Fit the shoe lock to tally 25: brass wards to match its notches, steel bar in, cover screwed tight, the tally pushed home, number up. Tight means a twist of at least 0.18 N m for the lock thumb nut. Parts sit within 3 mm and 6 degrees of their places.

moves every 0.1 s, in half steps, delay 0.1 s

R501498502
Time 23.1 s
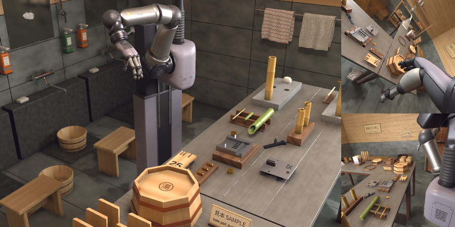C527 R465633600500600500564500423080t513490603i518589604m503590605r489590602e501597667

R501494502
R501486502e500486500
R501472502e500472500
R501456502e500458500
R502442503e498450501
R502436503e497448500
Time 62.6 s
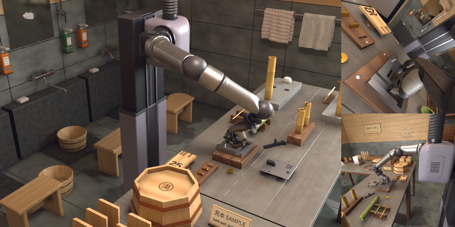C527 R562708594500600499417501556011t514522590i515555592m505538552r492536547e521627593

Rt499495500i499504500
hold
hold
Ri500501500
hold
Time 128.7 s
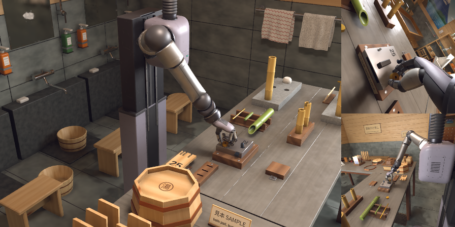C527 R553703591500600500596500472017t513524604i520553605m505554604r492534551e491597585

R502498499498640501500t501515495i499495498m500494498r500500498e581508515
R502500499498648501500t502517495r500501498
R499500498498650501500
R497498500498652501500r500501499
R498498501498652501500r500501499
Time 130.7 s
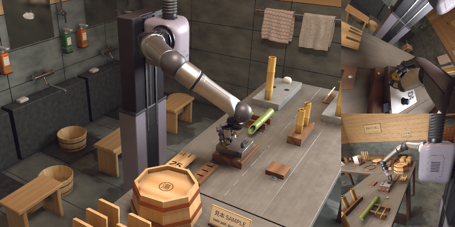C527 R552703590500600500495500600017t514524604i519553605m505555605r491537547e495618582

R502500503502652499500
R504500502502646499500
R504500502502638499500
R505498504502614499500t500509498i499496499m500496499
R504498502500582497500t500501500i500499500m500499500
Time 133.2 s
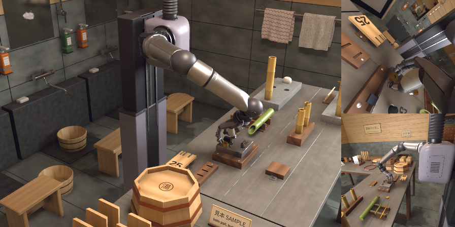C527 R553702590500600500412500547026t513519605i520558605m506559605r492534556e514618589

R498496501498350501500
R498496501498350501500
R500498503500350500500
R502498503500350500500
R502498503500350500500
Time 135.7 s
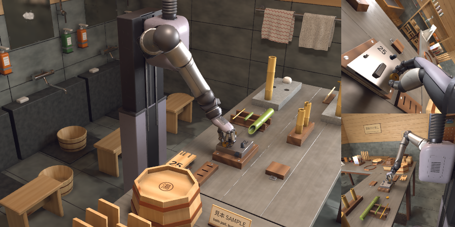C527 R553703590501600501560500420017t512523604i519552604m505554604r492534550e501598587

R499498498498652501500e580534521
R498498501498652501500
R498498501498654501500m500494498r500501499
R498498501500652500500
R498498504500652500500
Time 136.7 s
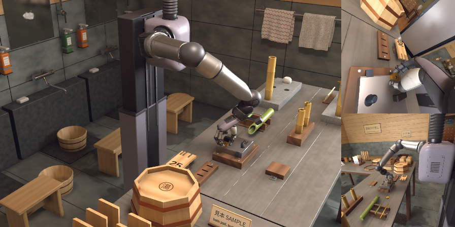C527 R553703590500600499400500502017t512525604i520553605m505555605r492535547e518616591

R499498506502650499500
R499498506502650499500t502513496i499494498r500501500
R501498504500650500500t502514495m500492497
R502498506500650500500i499493498
R502498506500650500500t501515495
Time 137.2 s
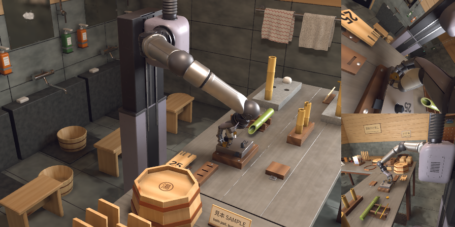C527 R552703590500600500458500591017t514524604i520553605m505554605r492536547e506620585

R502498503502652499500
R502498503502652499500
R502498503500650500500
R502498503500648500500
R504498502502638499500
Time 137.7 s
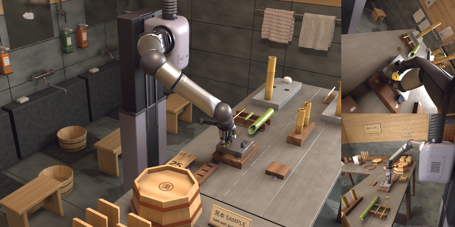C527 R552703590499600499554501584016t513524604i520553605m505554605r492536547e486617581

R505498504502622496500t500510497i499496499m500495498
R504498502502588496500t500502500i500499500m500499500
R504498502500556497500t500499500i500501500m500501500
R503498500500528500500t501498500i500503500m500503500
Ri500503500
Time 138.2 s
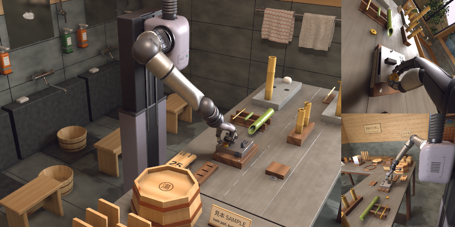C527 R553703591500600500596500527021t512521604i520554605m505555605r492536547e480606582

Ri500503500
hold
hold
R502498503500456500500e468550491
R501496502500414500500
R498494497500378500500
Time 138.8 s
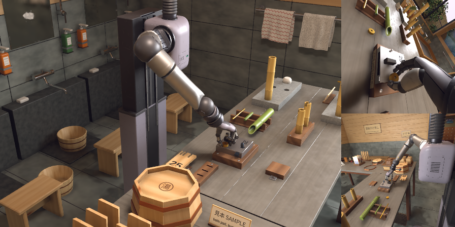C527 R553703591500600500593500538025t513520604i520557605m505557605r492536547e478611581

R498492494500362500500
R500494500502352499500r500500501
R504496505502350499500m500501500r500499502
R501496504503348500500
R500496503503348500500t499499500i500501500r500499503
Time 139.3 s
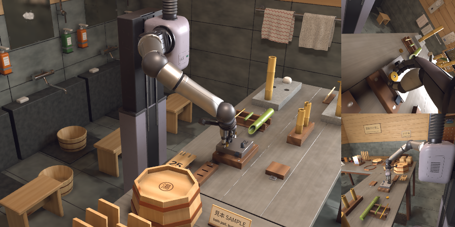C527 R553703590500600499515501599024t514521604i520557605m505558605r492536548e494620582

R500496503501350502500r500499503
R500498503501350502500
R500498503500350500500r500499503
R500498503498350501500r500499503
R500496503498350501500r500499503
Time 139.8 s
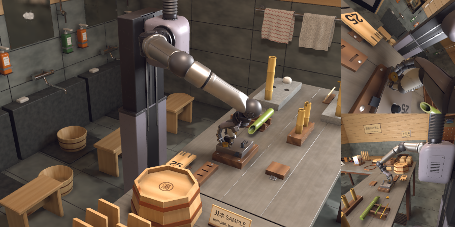C527 R553703590500600500418500557025t513520604i520558605m505558605r492534553e513620588

R501496502498350501500i500501500
R501498502500350500500
R501498502500350500500r500500501
R500498503498350501500
R500498503498350501500
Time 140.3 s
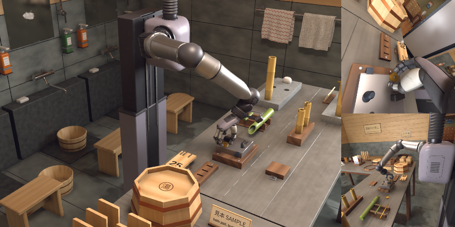C527 R553702590500600500408500461026t513520604i520559605m505558605r492534555e517613591

R501498504498350501500
R501496504500350500500
R501496504500350500500
R499498506500350500500
R499500506500350500500
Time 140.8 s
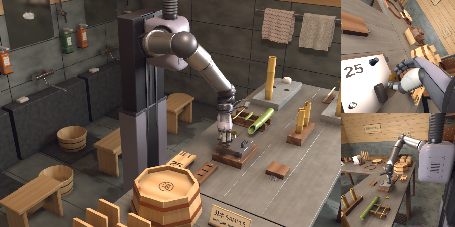C527 R553702590500600500506500400026t513520604i520559605m505558605r492534556e507601588

R499500506500348500500t500501500m500499500
R501502504500348500500t500499500i500497500m500496500
R498502504499350498500
R497502502497386500500i500497500m500496500
R496502501498434501500i500497500m500496500
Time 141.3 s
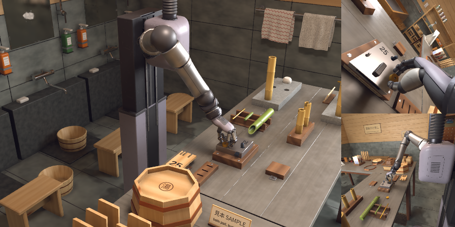C527 R553703590501600501587500451024t513519604i520557605m505556605r492534556e493598586

Ri500497500
R501500502500492500500i500497500m500501500
Rt500503500i500501500m500499499
Rt501510498i499498499m500496498r500500498
Rt501518496i499494498m499491497
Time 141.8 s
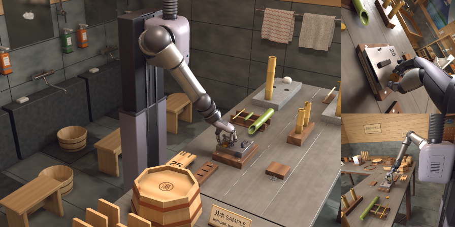C527 R553703590500600500598500479021t513520604i520554605m505554605r492534555e488598585

R501498502500514500500t501513497i499495499m499493498r500500497e499502498
R504498502500556500500t501512497i499494499m500492498
R504498502500600500500t502513497r500500498
R501498502500628500500t502515496i499494498m500492497r500500498
R501498502500640500500t502518494i499494498m499491496r500500498e580516513
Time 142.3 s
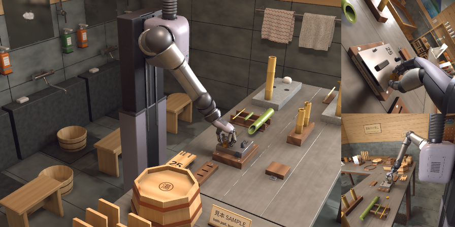C527 R553703590501600501584500446018t512522604i520552605m506553605r492534552e495598586

R501498502498642501500t503521493i499494498m499490496r500500498
R498498501498644501500r500500498
R498498501498644501500r500501498
R498498501498644501500m500490495r500501498
R500498503500642500500
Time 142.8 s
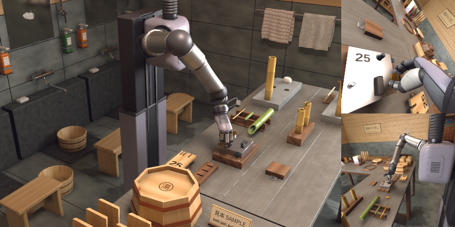C527 R553703590501600500495500400017t512523604i519551604m505553605r492534549e512604590

R498498504500642500500e536548508
R499498506500642500500t503519494r500501499
R499498506501642502500
R499498506501642502500
R501498504500642500500
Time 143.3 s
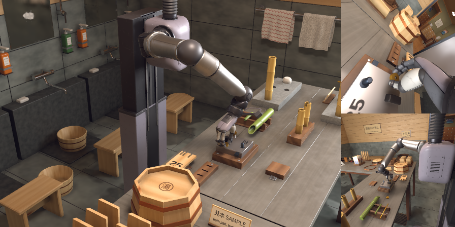C527 R553703590500600500411500455016t513524604i519552605m506554605r492535547e517614591

R501498504500642500500
R501498504500638500500
R501498504500624500500t501516495i499493498m499488495r500501499
R501498504500610500500
R502498506500596500500t502517494i499492497
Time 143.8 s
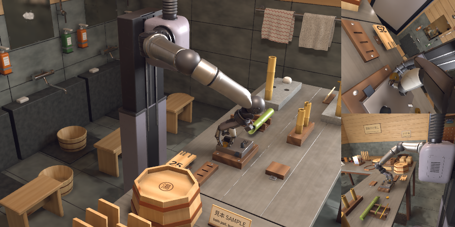C527 R553703590499600500414499551016t513524604i520553605m505554605r492536547e513620588

R504498505500588500500
R502498503499580498500
R502498503499572498500m499488495
R502498503500562497500
R504498505500550497500t502511497i499496499m500492497
